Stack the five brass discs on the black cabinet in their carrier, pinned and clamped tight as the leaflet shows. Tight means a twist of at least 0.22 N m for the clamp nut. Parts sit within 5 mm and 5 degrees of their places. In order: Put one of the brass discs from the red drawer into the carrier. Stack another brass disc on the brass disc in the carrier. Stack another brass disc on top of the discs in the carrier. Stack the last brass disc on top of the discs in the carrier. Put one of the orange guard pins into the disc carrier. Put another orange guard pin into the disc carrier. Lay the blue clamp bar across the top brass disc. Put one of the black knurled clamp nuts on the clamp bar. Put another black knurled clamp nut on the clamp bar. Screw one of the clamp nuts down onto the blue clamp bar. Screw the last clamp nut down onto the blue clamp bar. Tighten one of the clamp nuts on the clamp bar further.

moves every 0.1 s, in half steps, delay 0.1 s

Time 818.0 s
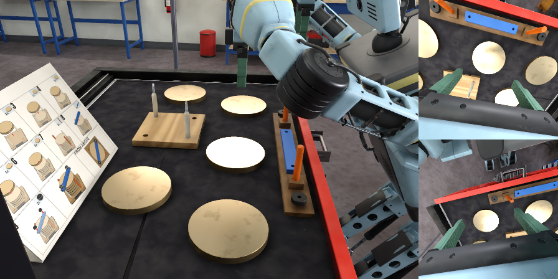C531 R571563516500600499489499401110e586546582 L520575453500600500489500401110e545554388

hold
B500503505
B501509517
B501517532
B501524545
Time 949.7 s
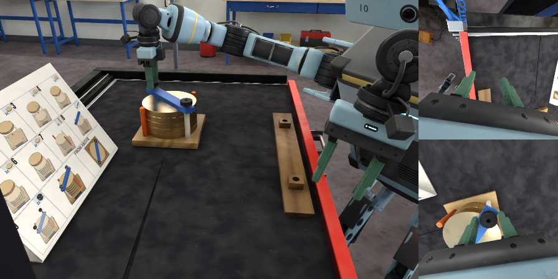C531 R452598504499600498516502599040e520569533 L550586356472596492411477539057e632553325

R500500500499590498500e499496498
R500500500499610498500
R500500500500614500500
R500500500502614499500
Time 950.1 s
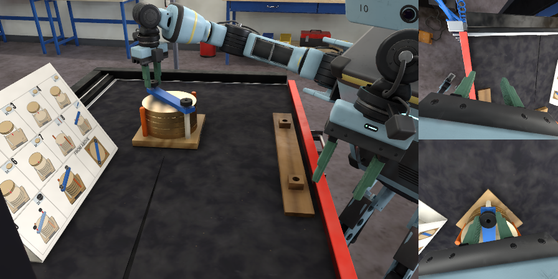C531 R452598504499600498579502561033e520570533 L550586356472596492411477539057e632553325

R500500500499614498500e499496498
R500500500500614500500
R500500500499614498500
R500500500499614498500
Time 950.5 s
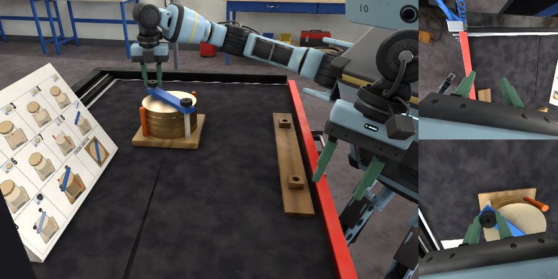C531 R452598504499600498598501481033e520570533 L550586356472596492411477539057e632553325

R500500500499614498500e499496498
R500500500499614498500
R500500500499614498500
R500500500499614498500
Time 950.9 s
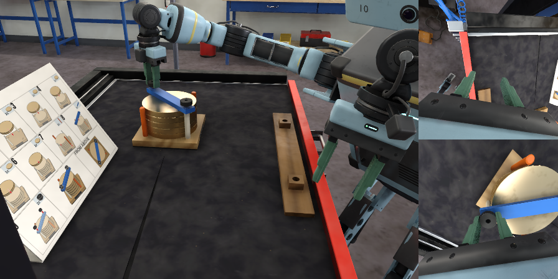C531 R452598504499600498549499413033e520570533 L550586356472596492411477539057e632553325

R500500500499612498500e502496499
R502500499499612498500
R500500500499614498500
R500500500499614498500
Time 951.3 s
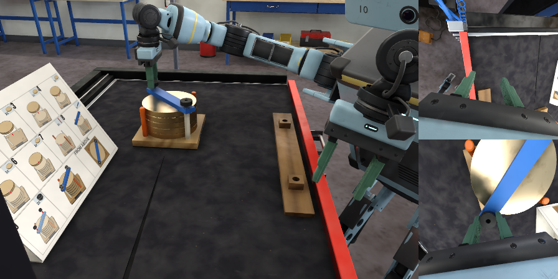C531 R452598504499600498467498405033e520570533 L550586356472596492411477539057e632553325

R500500500500614500500e500496500
R500500500500614500500
R500500500498614501500
R500500500500614500500
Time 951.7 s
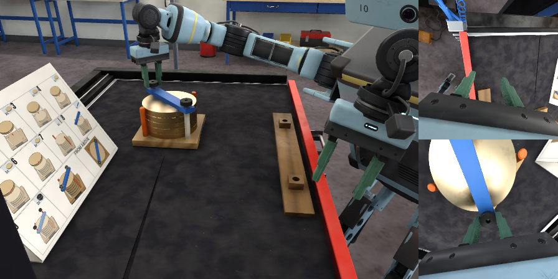C531 R452598504499600498407498463033e520570533 L550586356472596492411477539057e632553325

R499500498500614500500e502494499
R499500498498614501500
R500500500500614500500
R500500500500606500511
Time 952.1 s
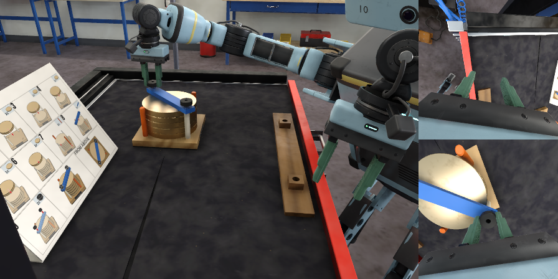C531 R452598504499600498411500546033e520569532 L550586356472596492411477539057e632553325

R499500498500536500500
R499500498500448500500
R502500499500398500500e501496502
R501500502500386500500
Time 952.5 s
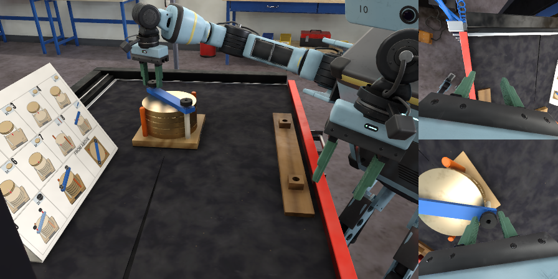C531 R452598504499600498404500530044e520569532 L550586355472596492411477539057e632553325

R501500502498386501500
R500500500500388500500
R500500500500386500500e500496500
R499500498500386500500
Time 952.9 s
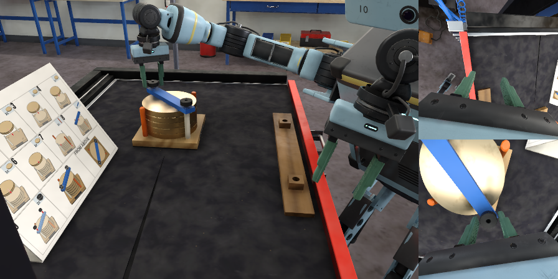C531 R452598504499600498415498447044e520569533 L550586356472596492411477539057e632553325

R500500500500386500500
R500502500500386500500
R500500500500386500500e503494501
R500500500500386500500
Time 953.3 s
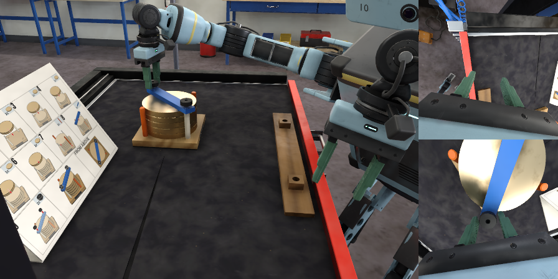C531 R452599504499600498484498401044e520569533 L550586356472596492411477539057e632553325

R500498500500386500500
R500500500500388500500
R500500500500388500500
R500500500500388500500
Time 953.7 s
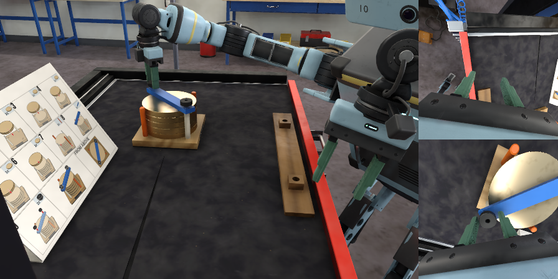C531 R452598504500600498556499417044e520569532 L550586356472596492411477539057e632553325

R500500500498386501500e501496502
R500500500498386501500
R501500502501386502500
R500500500501388502500
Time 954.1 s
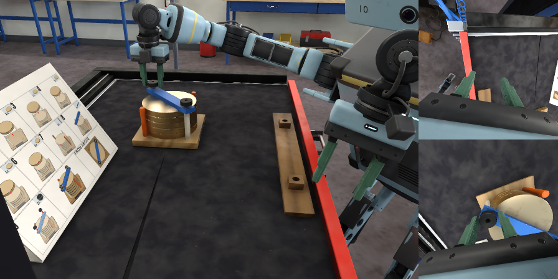C531 R452598504499600498600501498044e520570533 L550586356472596492411477539057e632553325

R500500500500386500500e499496498
R500500500500386500500
R500500500500388500500
R500500500500388500500
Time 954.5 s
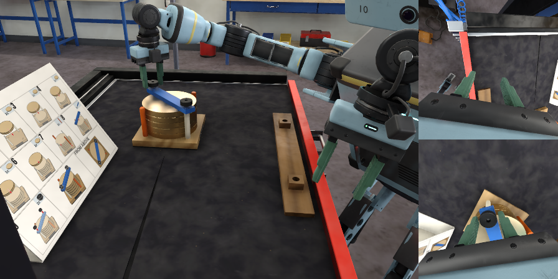C531 R452598504500600498567502574044e520570532 L550586356472596492411477539057e632553325

R500500500498386501500e502498503
R500500500498414501500
R500500500501462502500
hold
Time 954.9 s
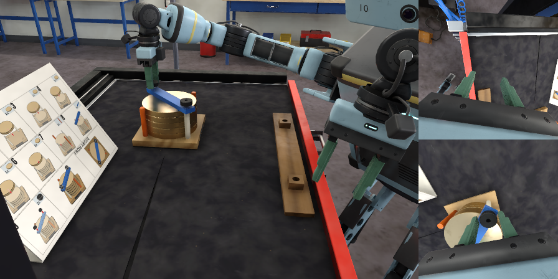C531 R452598504499600498514502599044e520569533 L550586356472596492411477539057e632553325

R500500500500500500500
hold
R500500500500502500478
R500500500500530500500
R500500500500576500500
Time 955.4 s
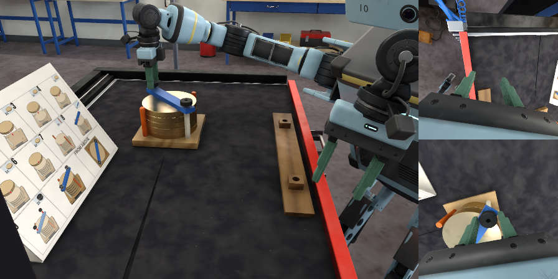C531 R452598504499600498517502599035e520569533 L550586356472596492411477539057e632553325

R500500500500604500500e500496500
R500500500500612500500
R500500500500614500500
R500500500499616498500
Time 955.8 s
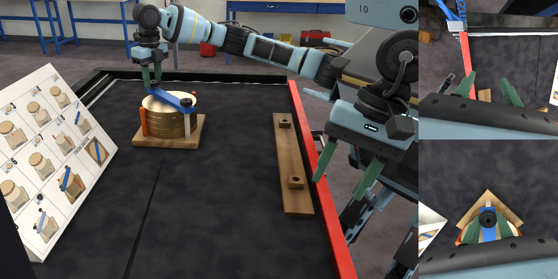C531 R452598504499600498580502560035e520570533 L550586355472596492411477539057e632553325

R500500500499614498500e503496501
R500500500500612500500
R500500500500614500500
R500500500499614498500
